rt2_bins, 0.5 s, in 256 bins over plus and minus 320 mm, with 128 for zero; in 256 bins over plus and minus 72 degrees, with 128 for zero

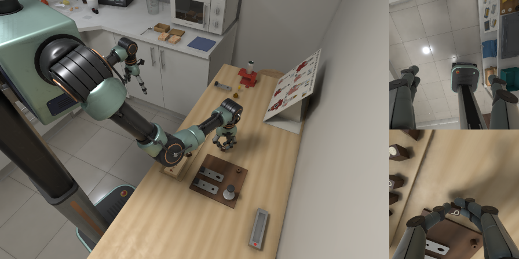R 493 -401 940, 0 0 -100, 72 -69 0, 10, tips 0 -14 145, 12 8 144, -12 18 147. L 474 185 989, 0 0 -100, 0 -100 0, 126, tips 0 75 145, 12 -74 147, -12 -74 147. Base. Camera -91 -688 1789, 51 40 -76, 65 -76 3

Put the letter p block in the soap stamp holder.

0 113 97 149 127 127 124 254 128 128 128 128 128 128 128 128 128 128 128 128 128 128 128 0 128 128 128 128 128 128 128 128 128 128 128 128
